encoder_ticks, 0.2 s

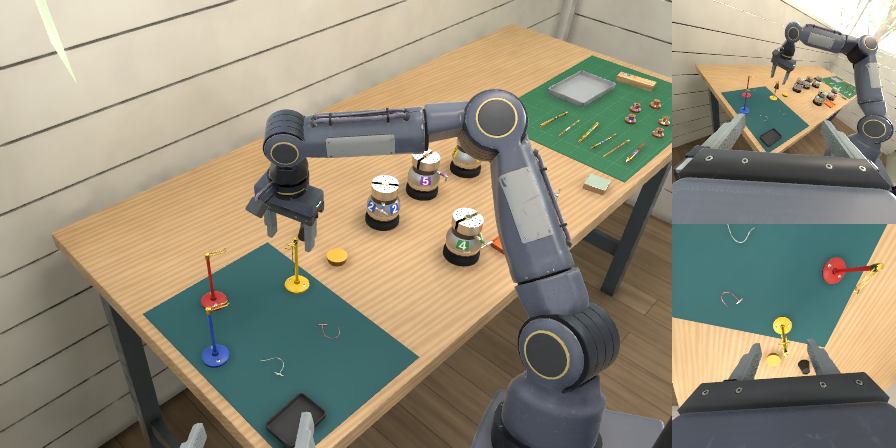R joints 38 35 48 75 -52 84 -64, 526 -372 144, 3 -11 -99, 97 -23 5, 66. L joints 12 11 5 105 56 74 80, 432 102 283, 12 -95 -28, -95 -19 23, 110. Torso joints 481. Camera 274 451 880, 16 -76 -63, -98 -22 2
2478,2447,2592,2901,1455,3004,1315,66,2187,2174,2100,3241,2689,2890,2957,110,481

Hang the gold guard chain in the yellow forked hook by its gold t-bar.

2529,2364,2634,2969,1479,2937,1322,91,2187,2174,2100,3242,2689,2890,2956,110,481
